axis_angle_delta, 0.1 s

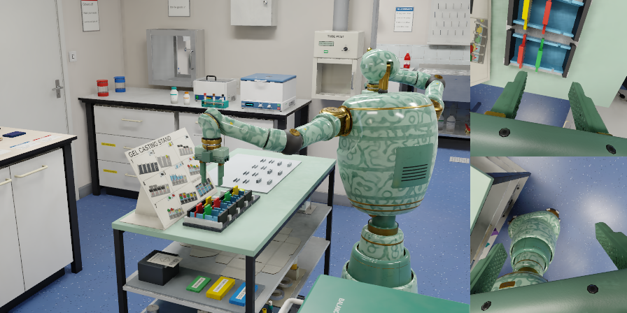R 409 -215 237, 0 0 -100, 0 -100 0, 110. L -44 787 169, 0 1 -100, -73 -68 0, 53. Base. Camera -1635 1361 741, 89 -37 -28, -38 -92 0

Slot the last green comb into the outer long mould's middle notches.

right position: 0.0 0.0 0.0; rotation: 0.54 -0.67 -0.51 0.1
left position: -3.0 -2.8 2.9; rotation: -0.83 -0.10 0.54 0.1; gripper: 8.0
base: 0.0 0.0 0.0
